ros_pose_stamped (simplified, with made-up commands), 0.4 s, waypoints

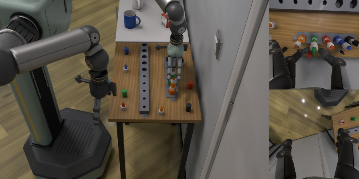R 418 -301 261, 0 0 -100, 0 100 0, 126, tips 0 -75 145, 23 74 147, 0 74 147, -23 74 147. L 622 129 132, -1 0 -100, -19 98 0, 24, tips 0 22 145, 23 -99 132, 0 -20 146, -23 -103 129. Base. Camera 734 -1008 1156, -18 66 -73, 97 25 -1
right_pose: {position: {x: 0.4179, y: -0.3010, z: 0.2606}, orientation: {x: 0.000, y: -1.000, z: 0.000, w: 0.001}}
right_gripper: {position: 0.1261}
right_thumb: {thumb_x: 0.0000, thumb_y: -0.0753, thumb_z: 0.1451}
right_index: {index_x: 0.0230, index_y: 0.0736, index_z: 0.1467}
right_middle: {middle_x: 0.0000, middle_y: 0.0736, middle_z: 0.1467}
right_ring: {ring_x: -0.0230, ring_y: 0.0736, ring_z: 0.1467}
left_pose: {position: {x: 0.6222, y: 0.1290, z: 0.1321}, orientation: {x: 0.093, y: -0.996, z: 0.000, w: 0.004}}
left_gripper: {position: 0.0241}
left_thumb: {thumb_x: 0.0000, thumb_y: 0.0218, thumb_z: 0.1451}
left_index: {index_x: 0.0230, index_y: -0.0992, index_z: 0.1322}
left_middle: {middle_x: 0.0000, middle_y: -0.0200, middle_z: 0.1465}
left_ring: {ring_x: -0.0230, ring_y: -0.1028, ring_z: 0.1291}
base: {forward: 0.0000, left: 0.0000, turn_left: 0.000}

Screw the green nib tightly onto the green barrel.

right_pose: {position: {x: 0.4178, y: -0.3012, z: 0.2608}, orientation: {x: 0.000, y: -1.000, z: 0.000, w: 0.001}}
left_pose: {position: {x: 0.6226, y: 0.1294, z: 0.1323}, orientation: {x: 0.101, y: -0.995, z: 0.000, w: 0.004}}
left_gripper: {position: 0.0226}
left_thumb: {thumb_x: 0.0000, thumb_y: 0.0198, thumb_z: 0.1451}
left_index: {index_x: 0.0230, index_y: -0.1030, index_z: 0.1284}
left_middle: {middle_x: 0.0000, middle_y: -0.0190, middle_z: 0.1465}
left_ring: {ring_x: -0.0230, ring_y: -0.1028, ring_z: 0.1293}
